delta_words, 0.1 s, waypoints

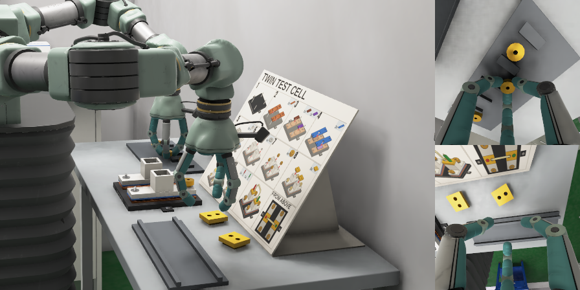R 5 435 1225, 0 100 1, -32 1 -95, 55, tips 0 -35 146, 31 17 147, -31 18 147. L -108 508 1765, 0 100 0, -3 0 -100, 19, tips 0 17 146, 15 -9 146, -15 -9 146. Base. Camera 535, 1 27 96, 100 -4 0

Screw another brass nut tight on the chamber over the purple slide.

R right 0 tipaway 0 close 1t500500500i500500500m500500500 L left 2 up 47 near 11 ccw 6 close 15t500488494i485509491m515509491 B500500500
